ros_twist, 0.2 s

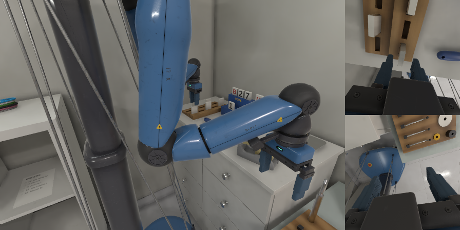R 305 -290 133, 0 0 -100, 0 -100 0, 94. L 398 407 103, 0 0 -100, 12 -99 0, 38. Base. Camera -63 -545 512, 28 86 -42, 94 -34 -7

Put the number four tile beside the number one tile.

right_twist: {linear: {x: 0.000, y: 0.000, z: 0.000}, angular: {x: 0.00, y: 0.00, z: 0.00}}
right_gripper: {position: 0.094}
left_twist: {linear: {x: -0.008, y: 0.006, z: -0.023}, angular: {x: 0.00, y: 0.00, z: 0.00}}
left_gripper: {position: 0.038}
cmd_vel: {linear: {x: 0.000, y: 0.000}, angular: {z: 0.00}}
